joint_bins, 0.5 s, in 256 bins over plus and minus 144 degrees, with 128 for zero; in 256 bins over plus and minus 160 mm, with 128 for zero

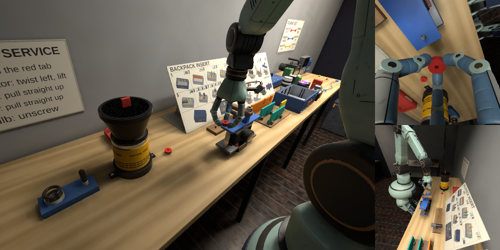R joints 29 5 127 7 40 -153, 302 -168 981, 0 1 -100, -50 87 0, 20, tips 0 -19 145, 15 9 146, -16 9 145. Torso joints 270. Base. Camera 35 284 1278, 59 -60 -53, -68 -73 7

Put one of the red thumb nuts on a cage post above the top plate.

132 130 125 129 129 120 11 128 128 128 128 128 128 128 128 128 128 128 128 128
